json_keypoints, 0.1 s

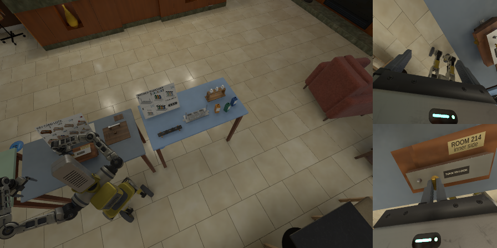R 517 -17 156, 0 0 -100, -49 -87 0, 9. L 400 300 335, 0 0 -100, 20 -98 0, 110. Base. Camera -641 -262 1642, 30 -38 -87, -79 -61 -1
{"right": {"points": [516.4, -17.1, 275.8, 523.7, -4.8, 155.8, 509.5, -29.9, 155.9]}, "left": {"points": [399.3, 299.6, 454.8, 412.7, 236.3, 334.6, 386.7, 363.7, 335.0]}, "base": [0.0, 0.0, 0.000]}

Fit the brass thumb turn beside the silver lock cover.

{"right": {"points": [517.1, -19.1, 267.0, 521.9, -9.5, 147.1, 511.9, -27.2, 147.0]}, "left": {"points": [399.4, 299.6, 454.7, 412.8, 236.3, 334.6, 386.7, 363.6, 334.9]}}
